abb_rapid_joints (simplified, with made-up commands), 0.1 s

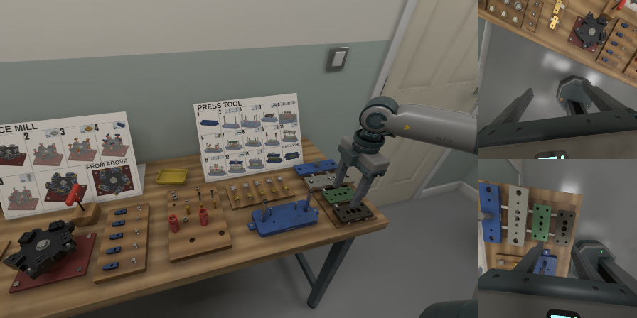R joints 107 86 -109 118 -89 88 -50, 435 -516 931, 0 1 -100, -99 15 0, 72. L joints 110 75 -77 127 -65 112 -98, 391 401 1126, -1 0 -100, 41 -91 0, 128. Torso joints 678. Base. Camera 133 -35 1417, 73 -31 -61, -39 -92 0
T_ROB_R: MoveAbsJ [107.4,86.3,-108.8,118.0,-89.4,88.1,-49.8], v10, fine, tool0;
T_ROB_R: g_MoveTo 72.0;
T_ROB_L: MoveAbsJ [109.9,75.3,-76.9,127.3,-64.8,111.7,-98.3], v10, fine, tool0;
T_ROB_L: g_MoveTo 128.0;
Set_torso [677.6];
Set_base [0.0,0.0,0.0];

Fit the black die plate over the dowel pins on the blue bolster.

T_ROB_R: MoveAbsJ [104.9,90.3,-109.8,116.9,-92.5,85.6,-54.3], v300, fine, tool0;
T_ROB_R: g_MoveTo 73.3;
T_ROB_L: MoveAbsJ [109.8,75.3,-77.0,127.3,-64.8,111.7,-98.3], v10, fine, tool0;
Set_base [0.1,0.0,0.0];
